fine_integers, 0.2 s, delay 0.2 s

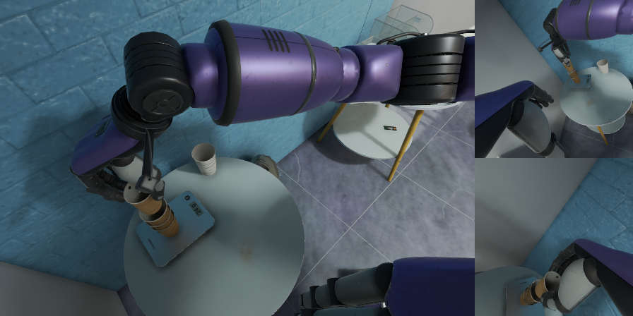R 1124 -245 288, 0 0 -100, 100 0 0, 60, tips 26 36 218, 37 121 220, 7 122 220, -22 116 213, -48 120 191. L 663 -31 395, 0 0 -100, -100 0 0, 168, tips 26 19 216, 37 -182 218, 7 -183 219, -22 -184 213, -49 -181 180. Camera 834 -4 780, 10 -57 -81, -99 -8 -7
112351,-24504,28769,-22229,-22193,91,6012,2626,3556,21831,3689,12135,21978,693,12242,21966,-2154,11626,21257,-4774,11991,19148,66257,-3103,39462,-22229,22197,1,16800,2644,1854,21620,3681,-18248,21827,699,-18306,21923,-2187,-18393,21277,-4904,-18085,17996

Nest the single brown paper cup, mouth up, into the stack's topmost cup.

112537,-24112,26686,-22222,-22190,82,5732,2636,3719,21816,3686,12038,21964,696,12122,21943,-2157,11620,21261,-4765,11989,19150,66235,-3103,39453,-22227,22195,-4,16800,2643,1854,21620,3681,-18248,21827,699,-18306,21923,-2187,-18393,21277,-4904,-18085,17996
